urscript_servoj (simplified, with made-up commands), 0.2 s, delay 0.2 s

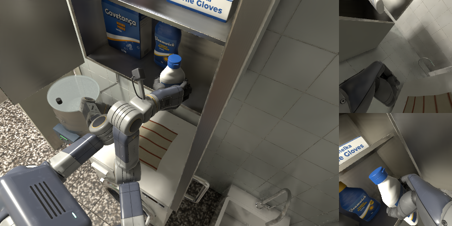R joints -43 96 4 79 -52 -100 79, 552 -12 708, 81 47 -34, 50 -86 1, 69, tips 15 11 124, 20 95 126, 3 95 125, -13 96 122, -28 93 107. L joints -9 99 119 77 -47 -111 -126, 573 190 280, 29 -55 -79, -37 70 -62, 0, tips 21 -44 80, 18 -47 124, 6 -44 74, -10 -40 66, -22 -39 60. Torso joints 684. Camera 100 -232 1187, 56 26 -79, 51 -86 8
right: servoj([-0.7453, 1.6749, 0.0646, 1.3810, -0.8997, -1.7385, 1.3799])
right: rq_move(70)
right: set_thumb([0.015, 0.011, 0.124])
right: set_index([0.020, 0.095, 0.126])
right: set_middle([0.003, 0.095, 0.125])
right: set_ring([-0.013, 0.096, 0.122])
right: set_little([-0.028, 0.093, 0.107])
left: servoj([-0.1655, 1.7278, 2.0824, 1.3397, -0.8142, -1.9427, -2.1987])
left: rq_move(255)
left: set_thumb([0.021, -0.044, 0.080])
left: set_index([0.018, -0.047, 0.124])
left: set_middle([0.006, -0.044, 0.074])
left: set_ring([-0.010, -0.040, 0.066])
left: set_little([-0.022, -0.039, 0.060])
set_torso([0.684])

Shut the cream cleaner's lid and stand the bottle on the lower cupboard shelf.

right: servoj([-0.6450, 1.7064, 0.1438, 1.1203, -0.8247, -1.5227, 1.4850])
right: rq_move(111)
right: set_thumb([0.017, 0.039, 0.119])
right: set_index([0.022, 0.084, 0.127])
right: set_middle([0.004, 0.084, 0.125])
right: set_ring([-0.012, 0.091, 0.122])
left: servoj([-0.1664, 1.7276, 2.0824, 1.3434, -0.8142, -1.9449, -2.2018])
left: set_thumb([0.021, -0.045, 0.081])
left: set_index([0.017, -0.048, 0.125])
left: set_middle([0.006, -0.043, 0.074])
